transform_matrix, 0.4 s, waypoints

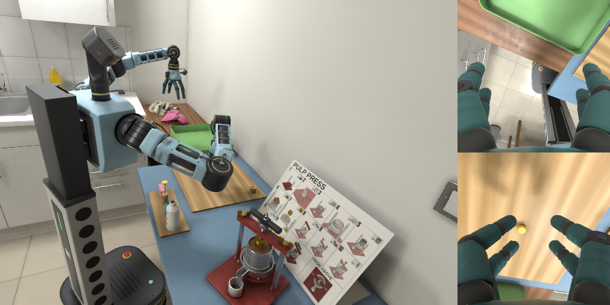R 416 -276 914, -2 0 -100, -99 13 2, 39, tips 19 -28 131, 19 28 131, -19 28 131, -19 -28 131. L 537 199 1132, 0 0 -100, 0 -100 0, 112, tips 19 66 131, 19 -66 131, -19 -66 131, -19 66 131. Base. Camera -354 -947 1508, 70 56 -45, 66 -75 10
right matrix: -0.132 -0.991 -0.015 0.416 -0.991 0.132 0.003 -0.276 -0.001 0.016 -1.000 0.914; gripper: 0.039; thumb: 0.019 -0.028 0.131; index: 0.019 0.028 0.131; middle: -0.019 0.028 0.131; ring: -0.019 -0.028 0.131
left matrix: 1.000 0.000 -0.001 0.537 0.000 -1.000 0.002 0.199 -0.001 -0.002 -1.000 1.132; gripper: 0.112; thumb: 0.019 0.066 0.131; index: 0.019 -0.066 0.131; middle: -0.019 -0.066 0.131; ring: -0.019 0.066 0.131
base: 0.000 0.000 0.000

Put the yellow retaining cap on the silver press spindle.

right matrix: -0.130 -0.992 -0.003 0.450 -0.992 0.130 0.001 -0.217 -0.001 0.003 -1.000 0.860; gripper: 0.040
left matrix: 1.000 0.000 -0.001 0.537 0.000 -1.000 0.001 0.200 -0.001 -0.001 -1.000 1.131
base: 0.000 0.000 0.001
